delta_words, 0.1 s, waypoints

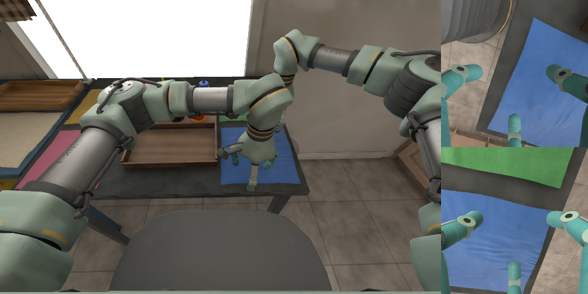R 184 440 495, 0 100 0, 94 0 -33, 85, tips 0 -50 147, 44 26 146, -44 25 146. L 86 443 278, -1 100 -5, -79 2 61, 85, tips 0 51 146, 44 -25 146, -44 -25 147. Base. Head 0 50. Camera 510, 0 77 64, 100 0 0

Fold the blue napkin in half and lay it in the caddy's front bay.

R left 7 up 1 away 6 tipaway 1 ccw 6 open 1t500499500i499500500m500500500 L right 6 near 3 ccw 2 open 1t500500500i500500500m500500500 B501500500 E497499
